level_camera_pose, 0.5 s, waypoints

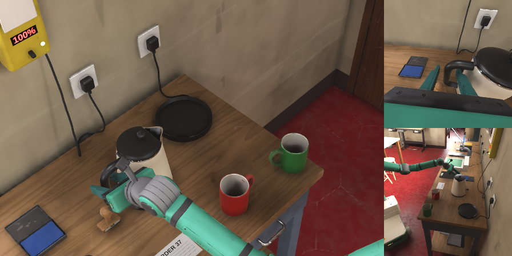R -274 1163 863, -59 57 57, 72 7 69, 52. Camera 1303, -3 74 67, 100 4 0
R431791466441557557572507569052

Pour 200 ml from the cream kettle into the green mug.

R429794468440557556572507569052
